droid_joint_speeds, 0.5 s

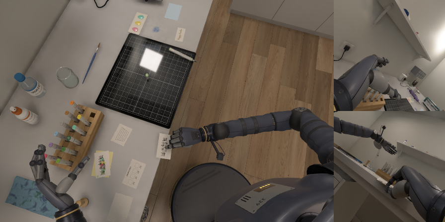R joints 33 29 -80 100 -160 -16 -162, 381 130 0, 20 82 -53, 13 51 85, 0, tips 15 41 123, 16 53 125, 7 44 66, -10 40 59, -21 41 53. L joints -18 32 47 130 71 -36 57, 453 424 286, 78 -62 -9, -62 -74 -28, 96, tips 15 12 123, 21 -106 124, 4 -106 125, -13 -107 122, -28 -104 102. Torso joints 593. Camera 264 215 881, 28 -16 -95, -45 -89 2

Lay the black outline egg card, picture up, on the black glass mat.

[0.27, 0.13, 0.03, 0.26, 0.12, 0.29, 0.18, 1.00, 0.000, 0.002, -0.001, 0.000, 0.000, 0.000, 0.000, 0.002, -0.004, -0.002, 0.003, -0.004, 0.000, 0.001, -0.002, 0.00, 0.00, 0.00, 0.00, 0.00, 0.00, 0.00, 0.00, 0.000, 0.000, 0.000, 0.000, 0.000, 0.000, 0.000, 0.000, 0.000, 0.000, 0.000, 0.000, 0.000, 0.000, 0.000, 0.000]
